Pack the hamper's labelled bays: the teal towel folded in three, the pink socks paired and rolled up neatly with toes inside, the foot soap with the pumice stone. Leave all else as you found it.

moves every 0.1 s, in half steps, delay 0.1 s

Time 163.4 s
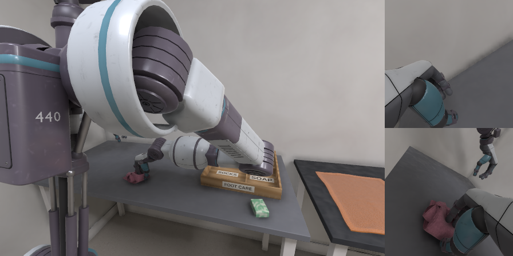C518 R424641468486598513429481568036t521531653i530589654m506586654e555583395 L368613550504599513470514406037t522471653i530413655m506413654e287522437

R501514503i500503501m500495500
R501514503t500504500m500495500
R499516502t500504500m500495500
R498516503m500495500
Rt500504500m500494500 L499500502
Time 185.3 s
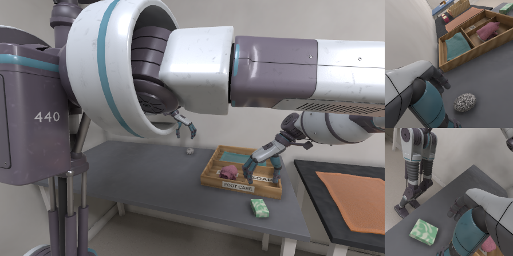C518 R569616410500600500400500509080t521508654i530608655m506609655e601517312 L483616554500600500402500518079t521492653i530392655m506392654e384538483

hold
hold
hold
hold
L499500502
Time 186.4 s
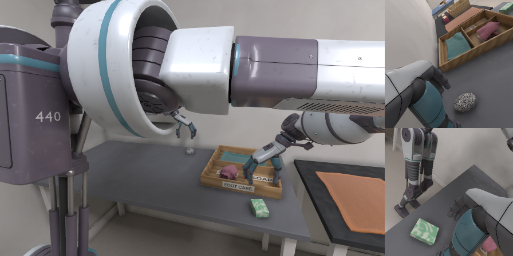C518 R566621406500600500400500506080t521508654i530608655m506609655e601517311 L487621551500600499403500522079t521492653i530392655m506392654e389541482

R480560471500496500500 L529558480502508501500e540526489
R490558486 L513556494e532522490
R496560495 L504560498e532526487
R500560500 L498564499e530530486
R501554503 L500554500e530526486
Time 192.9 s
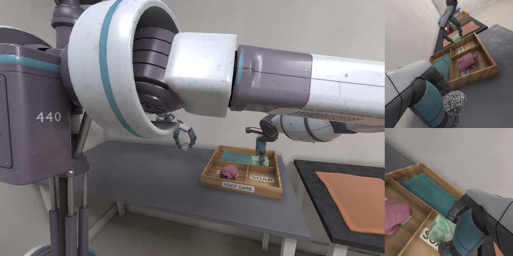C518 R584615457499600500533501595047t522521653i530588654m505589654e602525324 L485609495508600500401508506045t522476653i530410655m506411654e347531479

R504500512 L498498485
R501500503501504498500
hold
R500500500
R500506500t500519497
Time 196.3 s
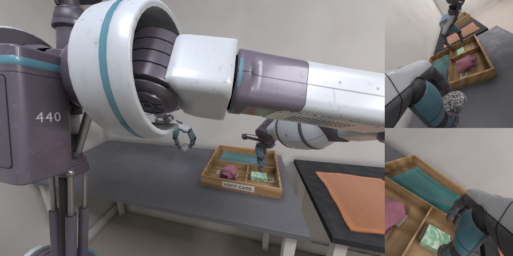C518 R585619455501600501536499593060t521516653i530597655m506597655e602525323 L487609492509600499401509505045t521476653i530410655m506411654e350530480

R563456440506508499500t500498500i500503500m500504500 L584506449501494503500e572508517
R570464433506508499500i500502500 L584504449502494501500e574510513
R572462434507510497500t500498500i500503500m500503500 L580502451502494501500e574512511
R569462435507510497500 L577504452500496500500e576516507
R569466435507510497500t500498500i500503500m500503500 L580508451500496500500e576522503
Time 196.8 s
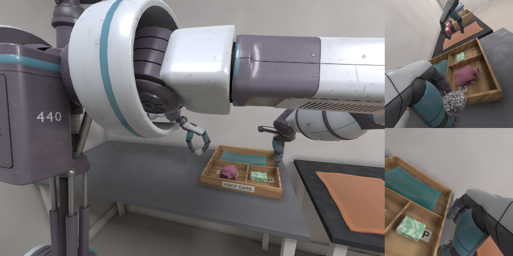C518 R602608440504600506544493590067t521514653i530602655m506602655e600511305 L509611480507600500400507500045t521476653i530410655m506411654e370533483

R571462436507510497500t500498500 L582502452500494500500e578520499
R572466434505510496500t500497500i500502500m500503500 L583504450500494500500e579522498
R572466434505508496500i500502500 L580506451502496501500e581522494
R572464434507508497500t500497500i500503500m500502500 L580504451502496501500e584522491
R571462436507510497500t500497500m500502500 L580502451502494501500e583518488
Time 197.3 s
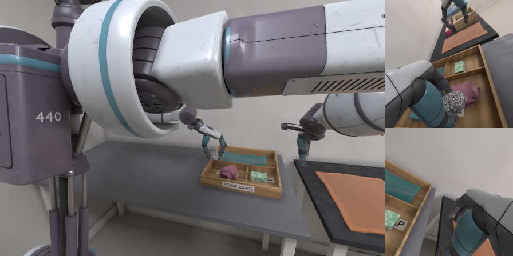C518 R621598423507599511551487585074t521511653i530605655m506605655e595497289 L530612467505600500400505495045t521476653i530410655m506411654e391538482

R569466435507510497500i500502500m500502500 L580506451500494500500e583520484
R555472450504508498500 L580506451500494500500e583520481
R529484473i500501500 L582504452e583516477
L582506452502496501500e584518475
L581504454502494501500e585514470
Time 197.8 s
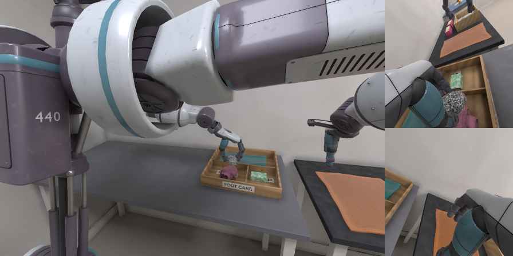C518 R634591411510599514556483581078t521508653i530608655m506607655e591491282 L553614453504600500401504490045t521476653i530410655m506411654e414543477

L580506451500494500500e584514468
L580502451501496498500e581516461
L580506451503496499500e576544451
L580504451503494499500e576544446
L562508461
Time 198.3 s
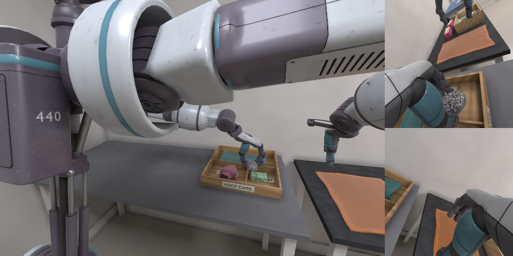C518 R634591412510599514556483581079t521508653i530608655m506607655e591491283 L572615442503600500401503486045t521476653i530410655m506411654e436550466

L532500482501498498500
hold
hold
hold
hold
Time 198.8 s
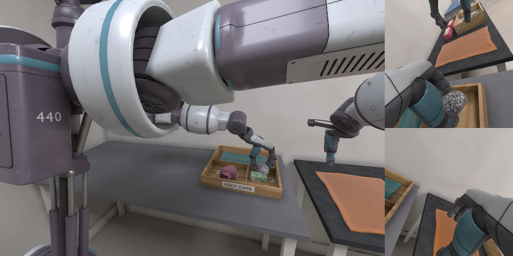C518 R634591412510599514556483581079t521508653i530608655m506607655e591491283 L578615438504600501401504484045t521476653i530410655m506411654e439551463

R503502499 L501500498
R503502499
hold
R500500500 L498500499
hold
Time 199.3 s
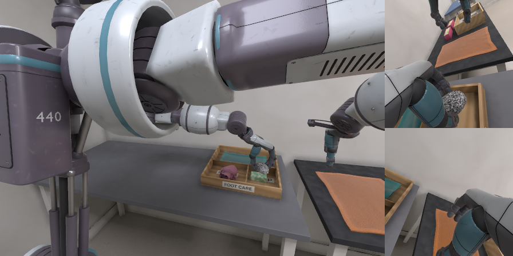C518 R634592412510599514556483581079t521508653i530608655m506607655e591491283 L579615438504600501401504484045t521476653i530410655m506411654e439551463

hold
L503540499500500504500
L503580499499500509500e511560464
L501592498e505572458
L500574500e499550471
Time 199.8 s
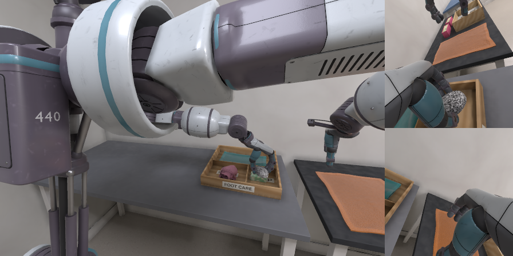C518 R634592412510599514556483581079t521508653i530608655m506607655e591491283 L578626438500600500401500484045t521476653i530410655m506411654e441561458

L501558503e500526481
L498558499
L500536500
L500512500
Lt502481497
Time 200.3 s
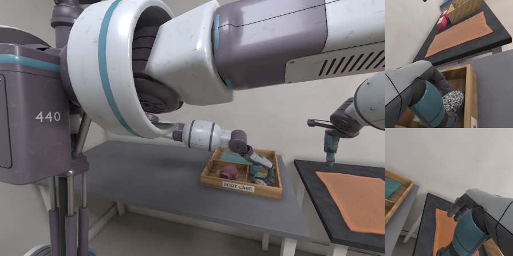C518 R634592412510599514556483581079t521508653i530608655m506607655e591491283 L579639438500600500401500484045t521476653i530410655m506411654e441565454

hold
Lt502486498i500510498m500505499
L497502501t500495500i500503500m500502500
Lt499500500i500499500m500499500
L496502500t500501500
L494496499m500499500
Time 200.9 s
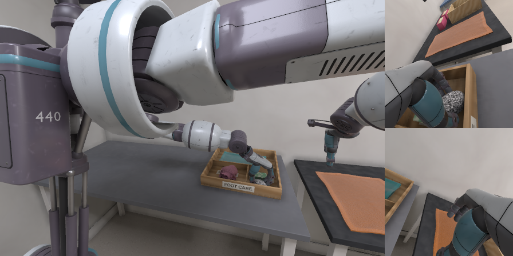C518 R634592412510599514556483581079t521508653i530608655m506607655e591491283 L578639438500600500401500484048t521478653i530408655m506409654e441566454

L496466500t500501500i500499500m500499500
L500432500t500503500i500497500m500497500
L500412500t500506500i500492500m500493500e500458526
L493414496t500501500i500498500m500498500e495458527
L476418485499500497500t500501500i500498500m500497500e478468531
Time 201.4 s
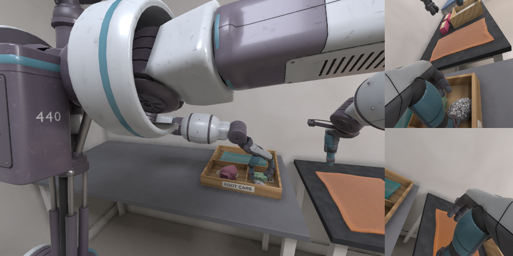C518 R634592412510599514556483581079t521508653i530608655m506607655e591491283 L577623438500600500401500484058t521482653i530403655m506404654e439559460

L458424473500500493500i500499500m500498500e458482533
L440436460501500491500t500504500i500495500m500494500e442496532
L429444455502500489500t500501500i500499500m500499500e436506531
L423448449500500488500t500503500i500497500m500497500e432510526
L423450449500500488500i500499500m500499500e434510522
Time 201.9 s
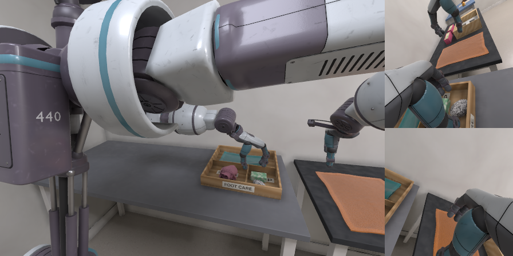C518 R634592412510599514556483581079t521508653i530608655m506607655e591491283 L562606428510600502402510484062t521484653i530401655m506401655e424558468

L425448451500500488500t500505500i500495500m500495500
L428454453501500491500t500507500i500493500m500493500
L454470469501500494500
Lt500504500i500496500m500496500
hold
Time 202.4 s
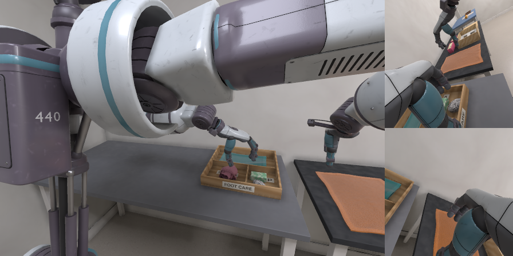C518 R634591412510599514556483581079t521508653i530608655m506607655e591491283 L548596419518598503403518484078t521491653i530392655m506392654e413560470

hold
hold
hold
L497498501
hold
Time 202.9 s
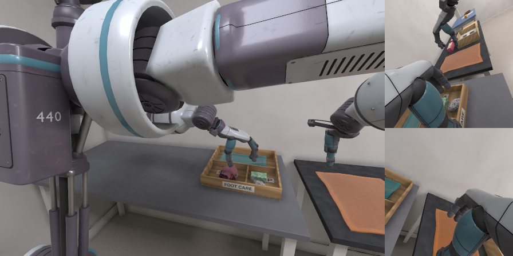C518 R634592412510599514556483581079t521508653i530608655m506607655e591491283 L549597419517598503403517484079t521492653i530392655m506392654e413560470

hold
hold
hold
hold
hold
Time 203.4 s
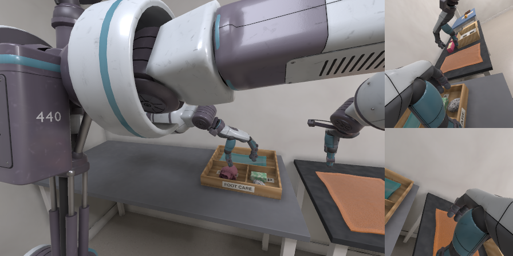C518 R634592412510599514556483581079t521508653i530608655m506607655e591491283 L549597419517598503403517484079t521492653i530392655m506392654e413560470

hold
hold
hold
hold
hold
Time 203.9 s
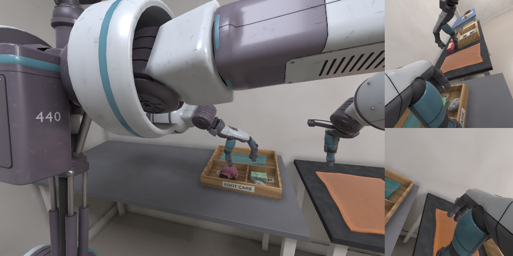C518 R634592412510599514556483581079t521508653i530608655m506607655e591491283 L548597419517598503403517484079t521492653i530392655m506392654e413560470

done
